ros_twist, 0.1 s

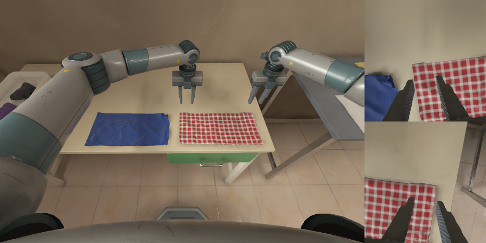R 667 -366 921, 0 0 -100, 0 -100 0, 42. L 668 -22 921, 0 0 -100, 0 -100 0, 43. Base. Head 0 55. Camera 130 -2 1514, 57 0 -82, 0 -100 0

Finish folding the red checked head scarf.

right_twist: {linear: {x: 0.002, y: 0.000, z: -0.006}, angular: {x: 0.00, y: 0.00, z: 0.00}}
right_gripper: {position: 0.042}
left_twist: {linear: {x: 0.000, y: 0.000, z: -0.005}, angular: {x: 0.00, y: 0.00, z: 0.00}}
left_gripper: {position: 0.043}
cmd_vel: {linear: {x: 0.000, y: 0.000}, angular: {z: 0.00}}
head: {pan: 0.00, tilt: 0.00}
